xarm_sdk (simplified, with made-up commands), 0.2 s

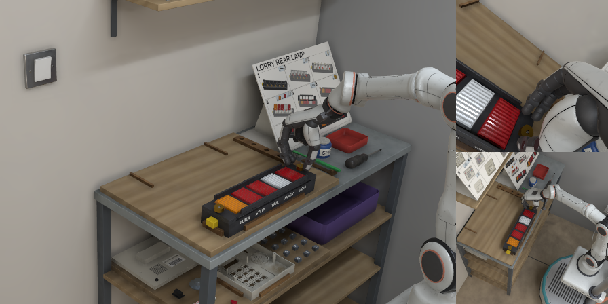R 622 -110 96, 0 0 -100, 100 8 0, 35, tips 17 35 177, 34 92 178, 9 92 178, -14 57 94, -31 55 84. Camera -463 1258 969, 63 -63 -45, -68 -73 7
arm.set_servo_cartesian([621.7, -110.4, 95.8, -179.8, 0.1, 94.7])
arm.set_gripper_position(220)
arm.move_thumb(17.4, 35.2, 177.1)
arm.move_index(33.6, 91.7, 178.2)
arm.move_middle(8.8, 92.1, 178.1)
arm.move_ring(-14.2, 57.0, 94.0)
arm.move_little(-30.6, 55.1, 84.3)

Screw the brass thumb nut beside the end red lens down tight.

arm.set_servo_cartesian([608.0, -97.8, 95.0, -180.1, -0.1, 94.7])
arm.set_gripper_position(182)
arm.move_thumb(22.4, 42.2, 176.1)
arm.move_index(33.4, 92.1, 177.7)
arm.move_middle(8.7, 91.7, 178.2)
arm.move_ring(-14.2, 57.0, 93.5)
arm.move_little(-30.2, 55.2, 84.2)
